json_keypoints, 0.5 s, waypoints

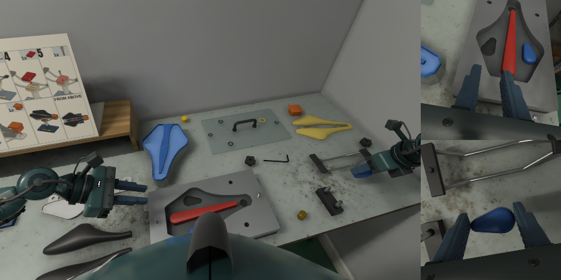R 467 -475 906, 33 9 -94, 26 -96 0, 55. L 359 176 947, 20 -79 -58, -97 -25 0, 25. Base. Head 0 47. Camera 109 0 1420, 68 0 -73, 0 -100 0
{"right": {"points": [426.8, -486.5, 1018.6, 457.1, -439.3, 906.1, 476.7, -511.5, 906.0]}, "left": {"points": [335.2, 270.3, 1016.8, 337.2, 170.3, 946.8, 381.0, 181.5, 946.6]}, "base": [0.0, 0.0, 0.000], "head": [-0.001, 0.820]}

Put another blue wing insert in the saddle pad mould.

{"right": {"points": [423.8, -368.3, 1058.5, 417.7, -315.8, 946.0, 473.1, -349.5, 946.0]}, "left": {"points": [334.9, 270.1, 1017.1, 337.0, 170.2, 947.0, 380.8, 181.4, 946.8]}, "base": [-0.1, 0.1, 0.000]}
